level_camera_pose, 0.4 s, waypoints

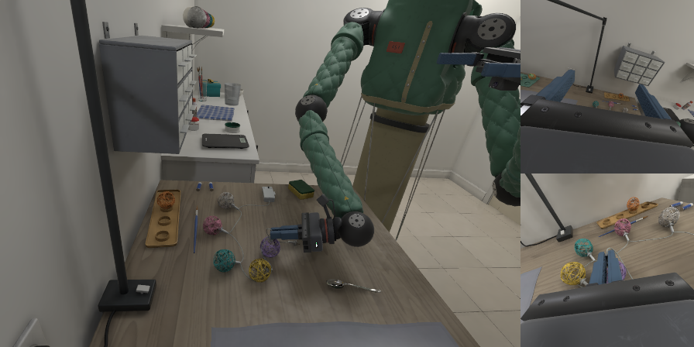R 87 479 616, -96 25 12, 12 0 99, 5. L 382 17 562, -99 7 -10, -10 -5 99, 110. Camera 557, 4 44 90, 100 -10 0
R522620404404525512512500599005 L595504391401507490490495599110

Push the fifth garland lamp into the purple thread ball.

R521617404404526512512500599000 L595505390401507490490495599110
